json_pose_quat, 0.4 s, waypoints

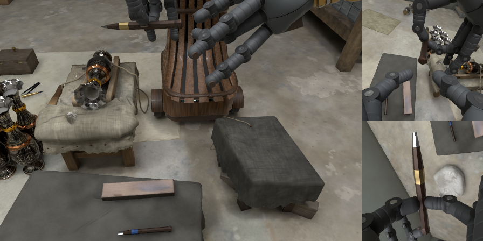R 655 -184 508, 54 0 -84, -80 32 -51, 4, tips 0 -12 128, 23 84 143, 0 10 130, -23 79 145. L 676 -99 520, -25 -88 -41, -97 19 16, 25, tips 0 23 145, 23 -98 133, 0 -21 147, -23 -102 129. Camera 1058 -163 684, -73 6 -68, 8 100 0
{"right": {"position": [0.655, -0.184, 0.508], "rotation": [0.227, -0.560, 0.780, -0.164], "gripper": 0.004, "thumb": [0.000, -0.012, 0.128], "index": [0.023, 0.084, 0.143], "middle": [0.000, 0.010, 0.130], "ring": [-0.023, 0.079, 0.145]}, "left": {"position": [0.676, -0.099, 0.520], "rotation": [0.460, 0.567, -0.621, 0.287], "gripper": 0.025, "thumb": [0.000, 0.023, 0.145], "index": [0.023, -0.098, 0.133], "middle": [0.000, -0.021, 0.147], "ring": [-0.023, -0.102, 0.129]}}

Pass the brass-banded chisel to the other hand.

{"right": {"position": [0.654, -0.184, 0.408], "gripper": 0.000, "thumb": [0.000, -0.007, 0.125], "index": [0.023, 0.088, 0.140], "middle": [0.000, 0.001, 0.125], "ring": [-0.023, 0.078, 0.145]}, "left": {"position": [0.676, -0.099, 0.420], "rotation": [0.459, 0.566, -0.621, 0.288], "thumb": [0.000, 0.022, 0.145], "index": [0.023, -0.102, 0.129], "middle": [0.000, -0.020, 0.147]}}
